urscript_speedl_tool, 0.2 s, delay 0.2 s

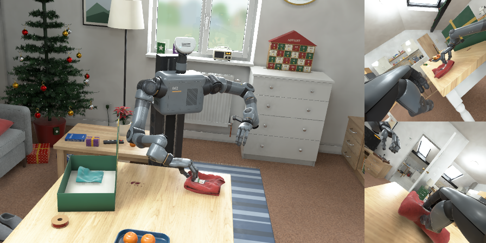R 111 870 1631, 50 87 -6, 86 -50 -11, 3, tips 17 40 122, 25 60 125, 6 59 124, -13 55 121. L 379 793 1931, -20 87 -45, 23 48 84, 27, tips 17 -25 124, 25 -69 124, 6 -69 124, -15 -69 121. Base. Camera 917, 2 34 94, 100 -7 0

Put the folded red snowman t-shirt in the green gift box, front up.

speedl(in_tool([0.000, 0.039, -0.052, 0.05, -0.01, -0.01]), a=5) # right
rq_move(255) # right
set_thumb([0.000, 0.000, 0.000]) # right
set_index([0.000, 0.000, 0.000]) # right
set_middle([0.000, 0.000, 0.000]) # right
set_ring([0.000, 0.000, 0.000]) # right
speedl(in_tool([0.000, 0.000, 0.000, 0.00, 0.00, 0.00]), a=5) # left
rq_move(182) # left
set_thumb([0.000, 0.000, 0.000]) # left
set_index([0.000, 0.000, 0.000]) # left
set_middle([0.000, 0.000, 0.000]) # left
set_ring([0.000, 0.000, 0.000]) # left
set_base([0.000, 0.000, 0.00])
